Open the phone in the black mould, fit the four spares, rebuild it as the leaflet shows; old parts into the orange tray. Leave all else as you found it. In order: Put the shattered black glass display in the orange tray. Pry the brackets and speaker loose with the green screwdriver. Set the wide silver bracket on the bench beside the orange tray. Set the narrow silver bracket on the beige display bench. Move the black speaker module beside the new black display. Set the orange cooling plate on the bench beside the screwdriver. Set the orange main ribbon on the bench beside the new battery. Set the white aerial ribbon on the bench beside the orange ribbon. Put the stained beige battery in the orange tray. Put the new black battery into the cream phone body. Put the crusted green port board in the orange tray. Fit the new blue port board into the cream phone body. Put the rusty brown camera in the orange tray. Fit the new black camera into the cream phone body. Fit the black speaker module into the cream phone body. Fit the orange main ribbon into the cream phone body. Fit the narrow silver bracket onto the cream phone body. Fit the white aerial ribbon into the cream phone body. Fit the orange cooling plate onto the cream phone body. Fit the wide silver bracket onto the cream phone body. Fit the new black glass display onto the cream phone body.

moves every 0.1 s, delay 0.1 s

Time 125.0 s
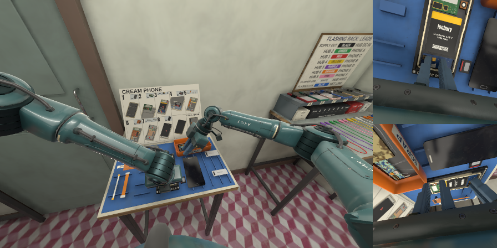C535 R497610346449585490519500402019e588562310 L480619316493593536598500519016e422524295

L500495500
L500492500
L500494500
hold
hold
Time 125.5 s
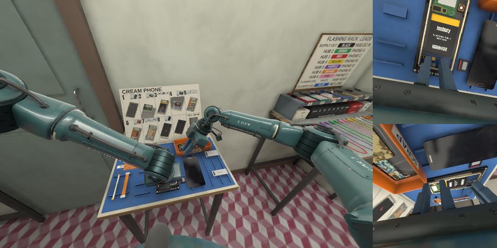C535 R497610346449585490519500402019e588562310 L480616316493593536598500519016e422523294

R493500499 L497497503500505500504
R485501498 L494495506501510500500
R476503496 L489495510502517500500
R470506495 L485496514503523500500e475493488
R468510495 L482497517503528500500e469495485
R470512495 L481497519503532499500e461507482
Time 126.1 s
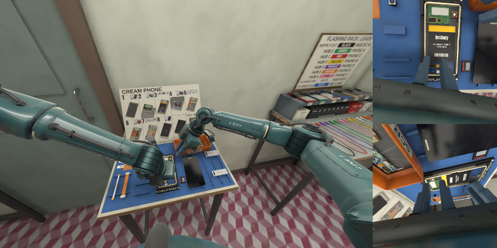C535 R488611344449585490519500402019e581563313 L476614320502592539600500495020e413520291

R476511496 L481498520504533499500e454519479
R483509498 L481499518504532498500e457524478
R492505499 L482500516503529498500e471515482
R498502499 L484500515502527499500e482506487
L485501515503526499500e486509490
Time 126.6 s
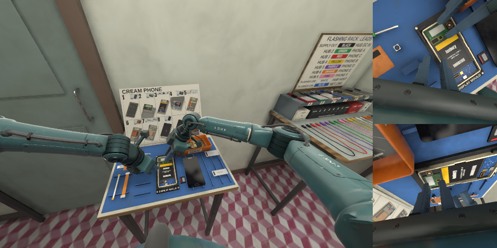C535 R477616343449585490520500402019e572566315 L466613330527589536581499441020e393527280

R500500500 L486501515503525498500e484521490
L486501514502524498500e483535490
L485501514501525497500e488536493
L484502515501526497500
L487501513502524497500
